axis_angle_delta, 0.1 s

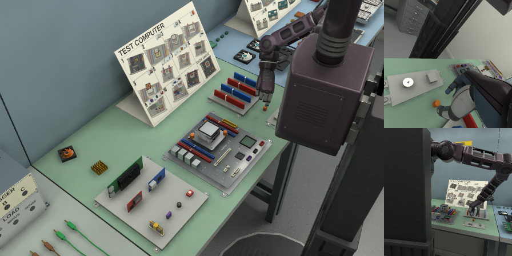R 240 -348 40, 0 0 -100, -32 95 0, 17, tips 13 18 104, 13 59 105, 5 36 62, -8 34 56, -17 33 50. Base. Camera -2 772 1043, 30 -63 -72, -90 -44 0

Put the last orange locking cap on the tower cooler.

position: 0.0 0.0 -1.7; gripper: 1.7; thumb: 0.0 0.0 0.0; index: 0.0 0.0 0.0; ring: 0.0 0.0 0.0; little: -0.1 0.0 0.0
base: 0.0 0.0 0.0
